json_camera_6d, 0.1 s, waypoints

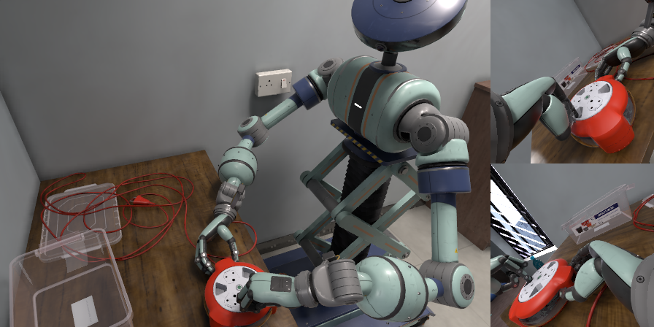R -56 252 818, 39 79 -48, -90 19 -40, 49, tips 19 15 124, 21 78 126, 3 80 126, -13 74 122. L 9 304 702, -41 73 55, 90 42 12, 0, tips 21 -44 80, 18 -44 123, 6 -43 74, -10 -40 66. Camera 708, 1 -82 -57
{"right": {"position": [-0.056, 0.252, 0.818], "rotation": [0.219, -0.588, -0.779, -0.896, 0.194, -0.398], "gripper": 0.049, "thumb": [0.019, 0.015, 0.124], "index": [0.021, 0.078, 0.126], "middle": [0.003, 0.080, 0.126], "ring": [-0.013, 0.074, 0.122]}, "left": {"position": [0.009, 0.304, 0.702], "rotation": [0.142, -0.546, 0.826, 0.899, 0.420, 0.123], "gripper": 0.000, "thumb": [0.021, -0.044, 0.080], "index": [0.018, -0.044, 0.123], "middle": [0.006, -0.043, 0.074], "ring": [-0.010, -0.040, 0.066]}}

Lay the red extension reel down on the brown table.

{"right": {"position": [-0.056, 0.251, 0.820], "rotation": [0.221, -0.579, -0.785, -0.898, 0.193, -0.395], "gripper": 0.033, "thumb": [0.021, 0.055, 0.112], "index": [0.020, 0.056, 0.120], "middle": [0.004, 0.065, 0.122], "ring": [-0.012, 0.072, 0.122]}, "left": {"position": [0.010, 0.274, 0.681], "rotation": [0.145, -0.554, 0.819, 0.898, 0.422, 0.126], "gripper": 0.000, "thumb": [0.021, -0.044, 0.080], "index": [0.017, -0.047, 0.124], "middle": [0.006, -0.043, 0.074], "ring": [-0.010, -0.040, 0.067]}}
